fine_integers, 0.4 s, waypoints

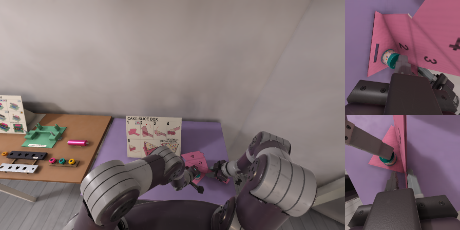R 342 -234 44, 25 49 -83, 89 -46 0, 25. L 347 -166 48, 43 -57 -70, 34 -61 71, 0. Base. Camera 19 -5 881, 69 -3 -73, -5 -100 0
34221,-23417,4351,-23449,-14310,-7035,2453,34664,-16577,4805,22827,6489,3661,0,0,0,0

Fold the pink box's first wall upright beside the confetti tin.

34460,-23412,4197,-23336,-14365,-7041,2429,34306,-16146,3311,23247,6541,3631,40,-3,17,8
